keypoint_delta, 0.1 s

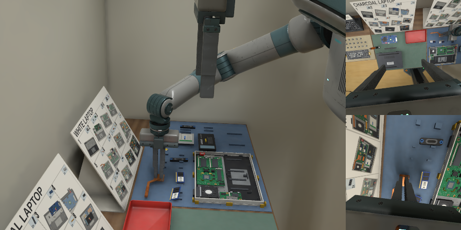R -28 714 1157, 0 100 0, 100 0 -5, 8. L 68 223 714, 0 100 0, 0 0 100, 128. Base. Camera 736, 1 39 92, 100 -3 0

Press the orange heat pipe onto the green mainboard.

R500492500509500499493500500 L500500500 B500500500
